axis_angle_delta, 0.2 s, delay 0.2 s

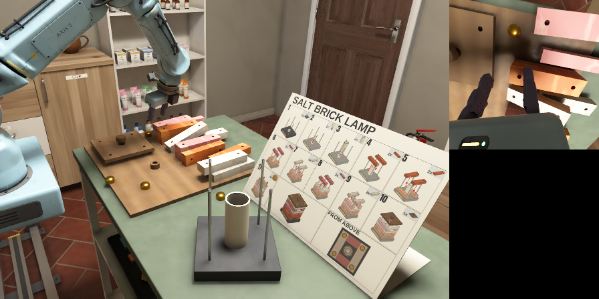R 570 189 112, -13 30 -94, 92 38 0, 49. Base. Camera 119 -842 544, 51 73 -46, 83 -56 2

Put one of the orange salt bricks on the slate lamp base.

position: -0.1 -0.7 0.2; rotation: 0.27 0.08 -0.96 16.7
base: 0.0 0.0 0.0
